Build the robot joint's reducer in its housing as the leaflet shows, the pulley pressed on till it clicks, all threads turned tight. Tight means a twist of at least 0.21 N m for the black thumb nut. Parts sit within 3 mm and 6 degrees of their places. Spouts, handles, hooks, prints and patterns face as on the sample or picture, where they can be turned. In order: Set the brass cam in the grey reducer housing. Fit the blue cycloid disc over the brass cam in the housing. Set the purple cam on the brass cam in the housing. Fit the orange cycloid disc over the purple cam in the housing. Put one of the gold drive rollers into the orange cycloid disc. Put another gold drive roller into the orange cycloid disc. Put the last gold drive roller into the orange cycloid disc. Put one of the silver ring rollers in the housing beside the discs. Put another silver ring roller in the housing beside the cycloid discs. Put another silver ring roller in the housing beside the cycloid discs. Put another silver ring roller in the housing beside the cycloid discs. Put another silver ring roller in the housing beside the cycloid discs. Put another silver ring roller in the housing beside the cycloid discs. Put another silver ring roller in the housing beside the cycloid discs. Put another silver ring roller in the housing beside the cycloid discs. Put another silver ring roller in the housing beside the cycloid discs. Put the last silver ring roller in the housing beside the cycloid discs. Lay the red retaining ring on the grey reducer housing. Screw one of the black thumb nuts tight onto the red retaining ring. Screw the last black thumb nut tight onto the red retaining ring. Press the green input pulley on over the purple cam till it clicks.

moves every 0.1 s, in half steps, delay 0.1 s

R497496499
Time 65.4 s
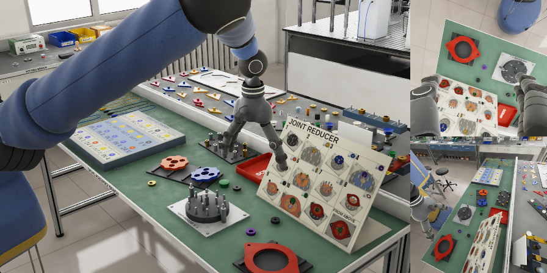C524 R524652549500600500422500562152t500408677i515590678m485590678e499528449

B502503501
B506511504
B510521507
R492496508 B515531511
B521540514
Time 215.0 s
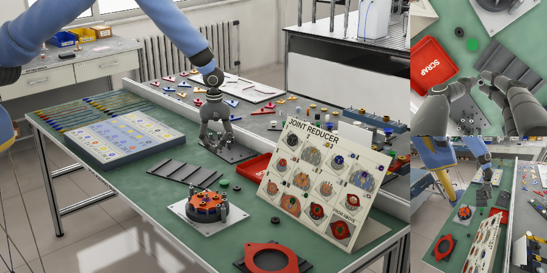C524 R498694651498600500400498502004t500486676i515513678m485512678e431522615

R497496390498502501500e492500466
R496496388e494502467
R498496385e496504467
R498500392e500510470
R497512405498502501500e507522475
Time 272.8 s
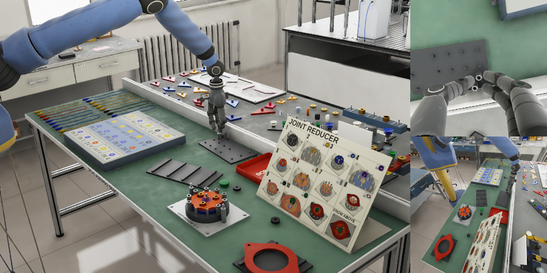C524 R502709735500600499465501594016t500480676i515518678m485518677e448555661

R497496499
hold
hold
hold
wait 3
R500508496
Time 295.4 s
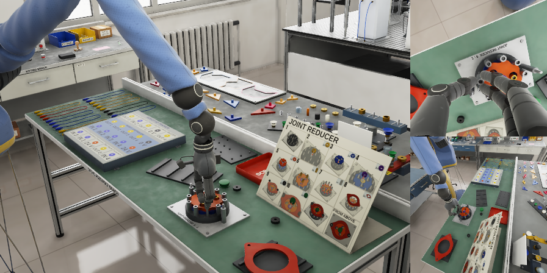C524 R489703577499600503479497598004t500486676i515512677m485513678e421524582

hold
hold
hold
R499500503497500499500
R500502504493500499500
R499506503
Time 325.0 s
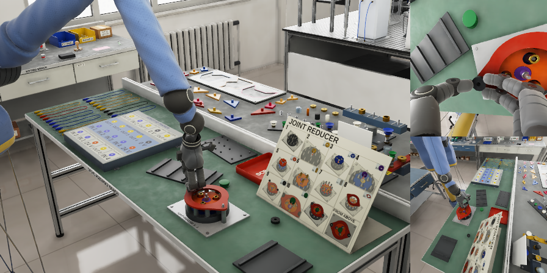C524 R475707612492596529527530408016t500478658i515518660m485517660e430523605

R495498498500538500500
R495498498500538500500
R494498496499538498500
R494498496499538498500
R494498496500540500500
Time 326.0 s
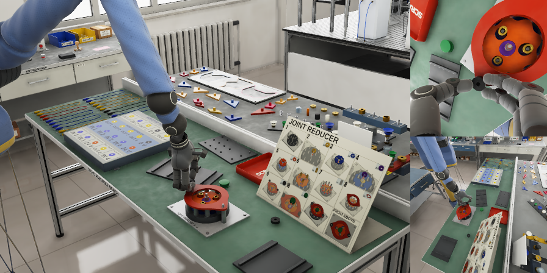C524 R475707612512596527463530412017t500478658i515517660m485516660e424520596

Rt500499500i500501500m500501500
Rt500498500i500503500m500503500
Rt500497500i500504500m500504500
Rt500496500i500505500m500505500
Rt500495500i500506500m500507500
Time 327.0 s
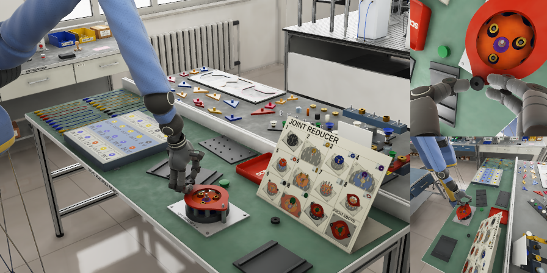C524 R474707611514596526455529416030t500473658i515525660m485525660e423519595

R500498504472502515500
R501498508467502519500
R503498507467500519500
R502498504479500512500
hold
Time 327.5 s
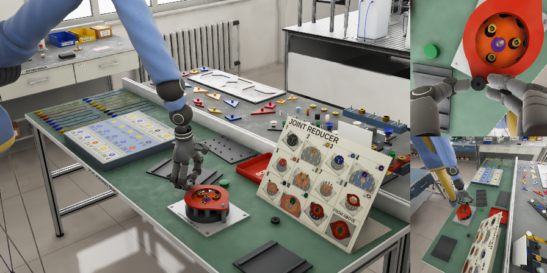C524 R475707612501600502452502412029t500473658i515525660m485525660e428518613

hold
hold
R497496499500458500500
R497496499498416501500
R497496499498402501500e517510554
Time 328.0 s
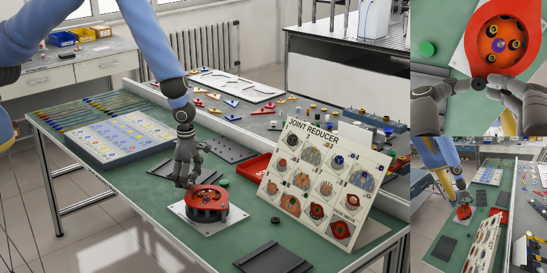C524 R475707611500600500472500404029t500473658i515525660m485525660e429518618

R497496499500400500500
R499496498500400500500
R498496496500402500500t500502500i500498500m500498500
R497496497500402500500t500505500i500495500m500495500
R495496498500402500500i500495500m500495500e515520550
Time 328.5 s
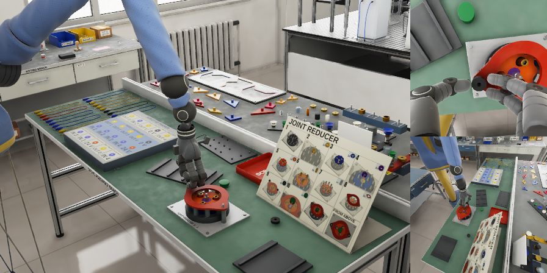C524 R475707611500600500561500421027t500474658i515525660m485524660e431519632

R497496499500432500500t500499500i500495500m500495500
R499498498500476500500i500499500m500495500
R497498499502526499500m500495500
R497498499502570499500t500502499i500498499m500499499
R497498499502594499500t500505498i500496498m500498498
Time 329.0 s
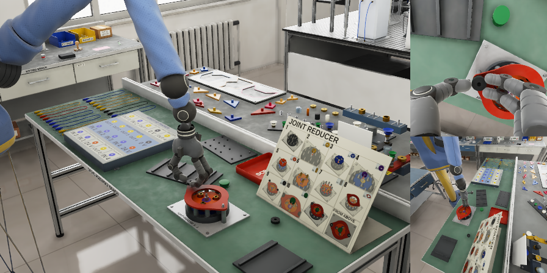C524 R475707611500600500578500437022t500475658i515521660m485518661e431519633

R497498499500602500500t500507497i500495497m500497497
R498498501500600500500i500495498m500495498e501508452
R498498501500600500500
R498498501500600500500t500506498i500494498m500494498
R498498501502598499500
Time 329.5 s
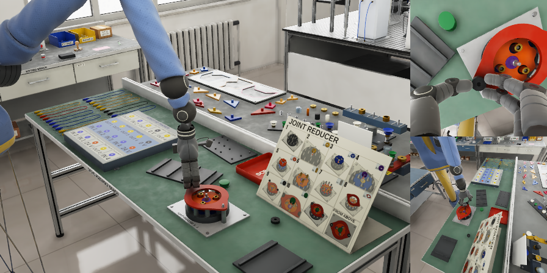C524 R475707611500600500494500400019t500477657i515520660m485518660e429518618

R498498501502598499500
R500500500500600500500e503516453
R500500500500600500500
R500500500499600498500
R499500498499598498500
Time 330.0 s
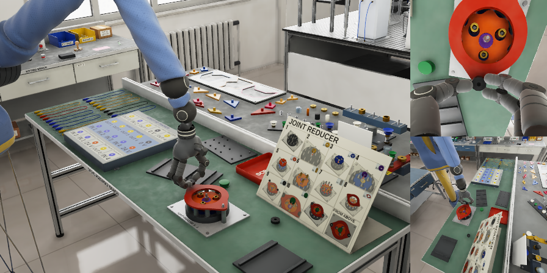C524 R475707612500600500416500446019t500477658i515520660m485518660e427519605

R499500498502598499500e500520456
R499500498502600499500
R497500499500600500500
R497500499500598500500
R497500497500600500500
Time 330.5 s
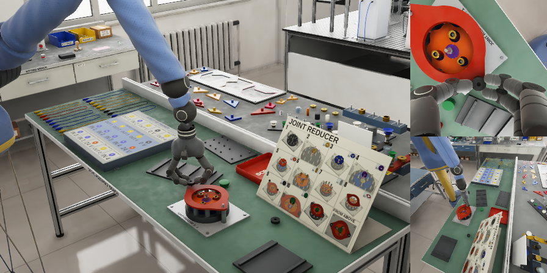C524 R475707612500600500407500536019t500477658i515519660m485518660e424522592

R497498497500600500500
R497498497499600498500
R497500497499598498500e503526466
R495500498500598500500
R495498498500598500500
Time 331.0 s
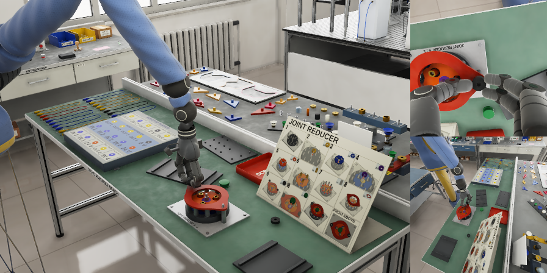C524 R475707611500600500474500597019t500477658i515519660m485518660e422527581

R495498498502600499500
R495498498502600499500
R495498498500600500500
R496498500500598500500
R494500501500600500500
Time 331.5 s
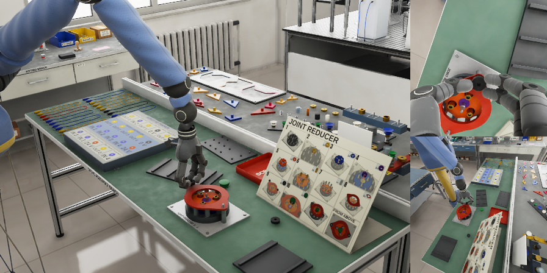C524 R475707611500600500563500577019t500477658i515520660m485518660e420533570

R496500500500600500500e504532474
R496500500500586500500t500504499i500495498m500496498
R496500500500550500500t500501500i500499500m500499500
Rt500499500i500501500m500501500
R496500502t500497500i500502500m500503500
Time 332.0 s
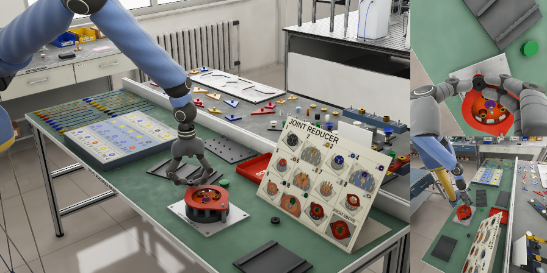C524 R475707611500600500598500520019t500477658i515520660m485518660e419536564

Rt500496500i500504500m500504500
Rt500496500i500504500m500504500
Rt500499500
Ri500502500m500504500
Rm500503500
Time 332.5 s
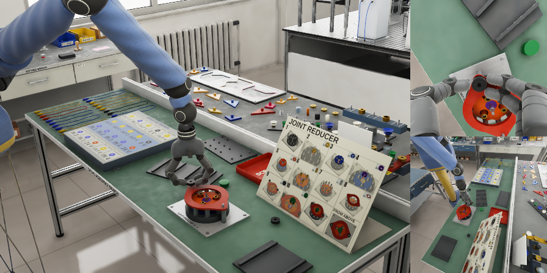C524 R475708611500600500598500519028t500473658i515524660m485523661e419537565

hold
Rt500500501
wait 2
R498496501500458500500
R498496501500416500500
R497496499500400500500
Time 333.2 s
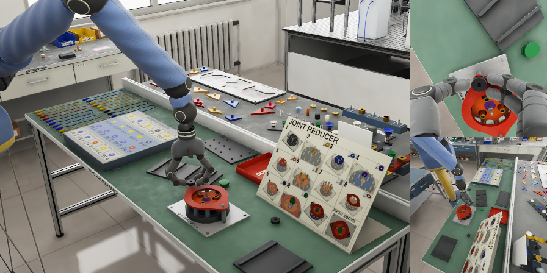C524 R475707611500600500595500531030t500473659i515525660m485526661e419536566

R499498498500400500500
R500498500500400500500
R500496500500400500500
R498496501500400500500
R498496501499400498500
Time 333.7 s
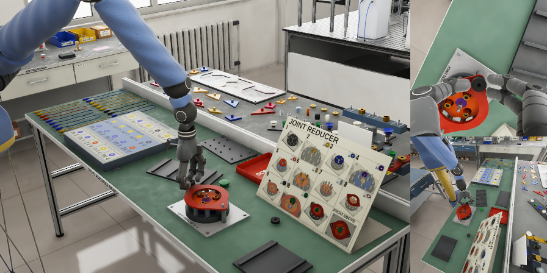C524 R475708611499600500530500595030t500473659i515525660m485526661e421530575

R498496501499400498500
R498498501500400500500e517490547
R498498501500402500500
R498498501500400500500
R498496501500400500500
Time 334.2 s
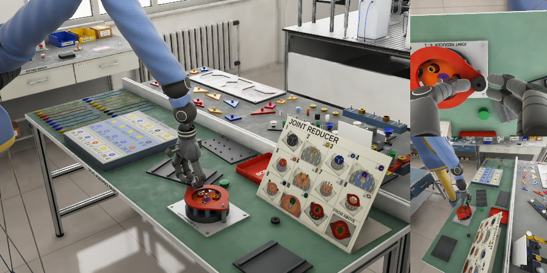C524 R475708611500600500439500580030t500473659i515525660m485526661e424524587

R497496499500400500500
R497496499500398500500
R497498499500400500500
R497498499500402500500
R497496499500400500500
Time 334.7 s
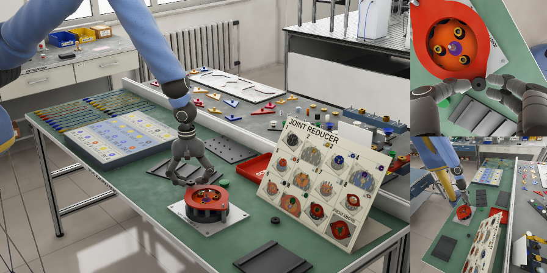C524 R475708612500600500401500487030t500473659i515525660m485526661e426520601

R497496499500400500500
R496498500500400500500e515502550
R496496500500402500500
R497496499502400499500
R497496497502398499500
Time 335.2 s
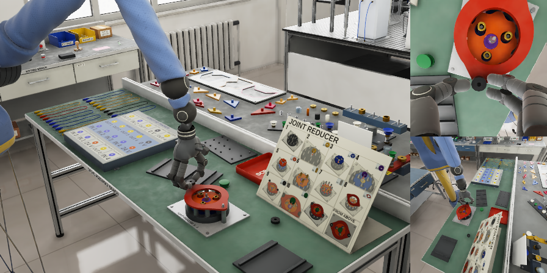C524 R475708612500600500453500412030t500473659i515525660m485526661e428518615

R497496497500400500500
R497496497500400500500e516512552
R497496499500400500500
R497496499500402500500t500502500i500498500m500498500
R497496497500400500500t500505500i500494500m500494500
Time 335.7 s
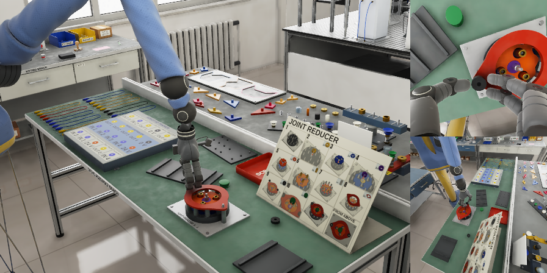C524 R475708611500600500544500410030t500473659i515525660m485526661e431519629

R497496497500400500500
R497496497500428500500t500504500i500494500m500494500
R499498498500476500500t500498499i500500499m500494499
R499498498502528499500m500498499
R497498499502572499500t500502498i500497498e505504461
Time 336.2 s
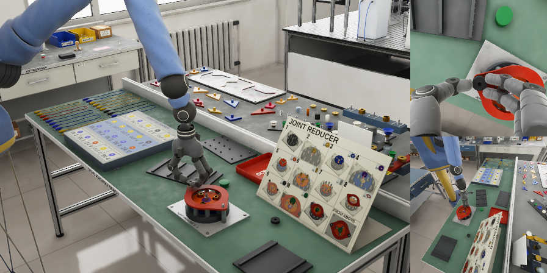C524 R475707611500600500585500448021t500476659i515521661m485518661e431519634

R496498500502594499500t500505498i500495498m500498498
R498498501500598500500t500507498i500494498m500497498
R498498501500598500500t500506498i500494498m500495498
R498498501500600500500
R498500501500600500500
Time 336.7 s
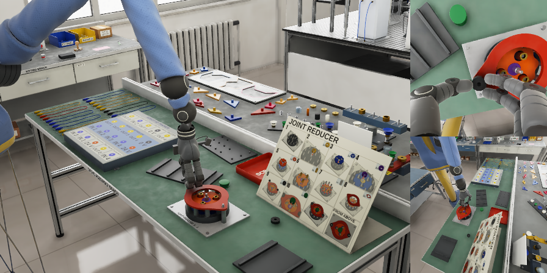C524 R475707611500600500514501401019t500478658i515520660m485519660e429518621

R500500500500598500500e501514454
R500500500500600500500
R499500498500598500500
R499500498501600497500
R499500498499600498500
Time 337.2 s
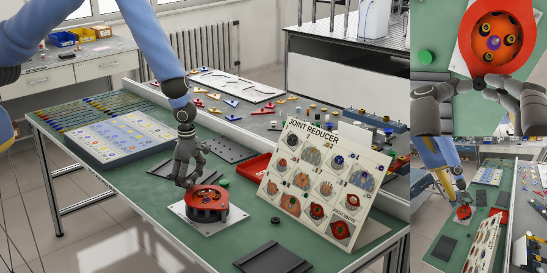C524 R475707612500600500428500430019t500478658i515520660m485518660e427519607

R499500498500598500500e501520458
R499500498502598499500
R497500499502598499500
R497500499500600500500
R497500497500598500500
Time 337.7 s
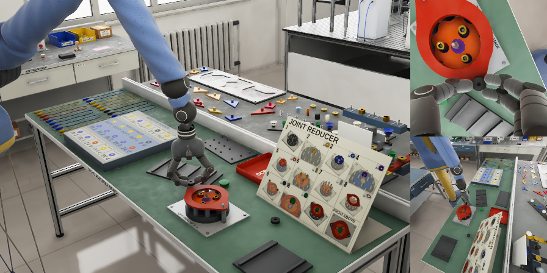C524 R475707612500600500400500507019t500478658i515520660m485518660e425521597

R497500497500598500500e503524462
R497500497500600500500
R497500497500598500500
R495500498500598500500
R495500498500600500500
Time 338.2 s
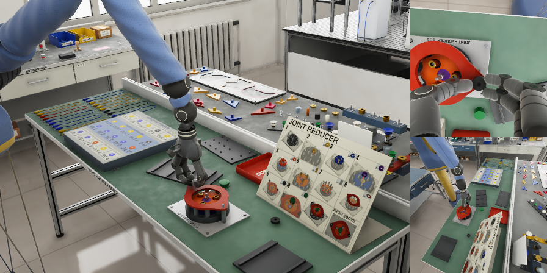C524 R475707611500600500447500585019t500478658i515520660m485518660e423525585

R495500498500600500500
R496500500500598500500i500493497
R496500500500598500500e502528471
R496500500500598500500
R496500500500598500500
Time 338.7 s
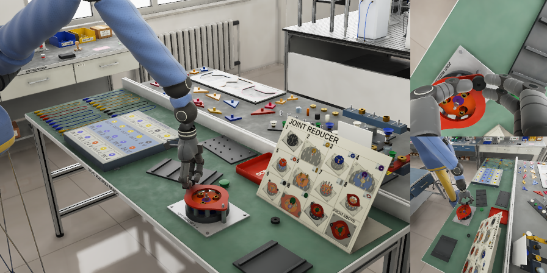C524 R475707611499600500546500589019t500477658i515520660m485518660e421531573

R496500500500598500500
R496500500500600500500
R496500500499600498500
R496500502499596498500t500504499i500494498m500496498
R496500502500564500500t500502499i500498499m500498499
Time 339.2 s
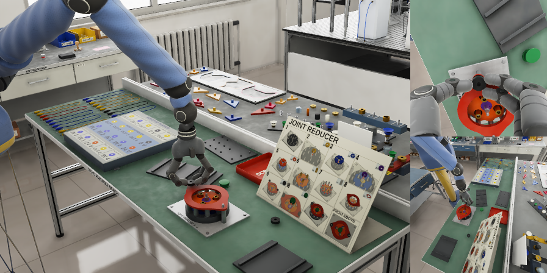C524 R475707611500600500599500515019t500477658i515520660m485518660e419538563

R496500502500524500500t500499500i500501500m500501500
R496500502500504500500t500498500i500502500m500502500
Rt500497500i500503500m500503500
Rt500496500i500504500m500504500
hold
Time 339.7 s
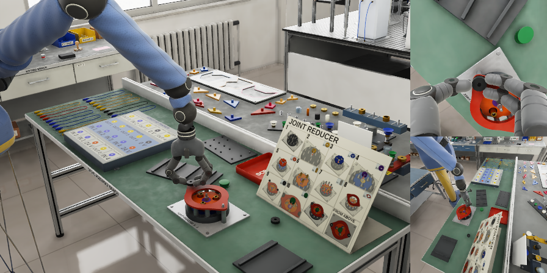C524 R475708611500600500600500495024t500475658i515522660m485521660e418539562

Rt500499500m500504500
Ri500501500
Ri500501500
Rt500500501
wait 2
R498496501500458500500
R500496500500416500500
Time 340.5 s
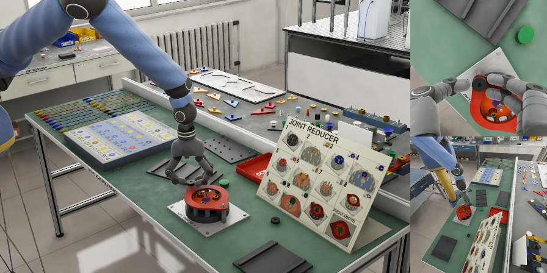C524 R475708611500600500600500500030t500473659i515525660m485525660e419538563

R500496500500402500500
R498498501500402500500
R497498499500400500500
R497498499500400500500
R498496501500400500500
